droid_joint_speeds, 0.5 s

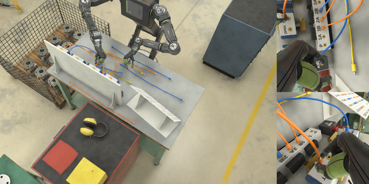R joints 99 19 -103 78 87 -40 -52, 629 5 1027, 68 -12 -72, -12 96 -27, 3, tips 15 34 124, 16 59 125, 7 45 62, -10 43 56, -22 42 51. L joints 71 52 -98 132 6 -78 32, 463 195 935, 53 52 -67, -70 71 0, 18, tips 15 -24 125, 15 -70 125, 7 -43 74, -10 -40 66, -21 -39 59. Torso joints 446. Base. Camera 1391 815 2550, -42 -23 -88, -54 84 3

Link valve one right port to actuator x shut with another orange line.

[-0.04, 0.02, 0.02, -0.02, 0.04, 0.03, -0.13, 1.00, 0.000, 0.000, 0.000, 0.000, 0.000, 0.000, 0.000, 0.000, 0.000, 0.000, 0.000, 0.000, 0.000, 0.000, 0.000, 0.00, 0.00, 0.00, 0.00, 0.00, 0.00, 0.00, 0.82, 0.000, 0.000, 0.000, 0.000, 0.000, 0.000, 0.000, 0.000, 0.000, 0.000, 0.000, 0.000, 0.000, 0.000, 0.000, 0.000, 0.000, 0.000, 0.000]
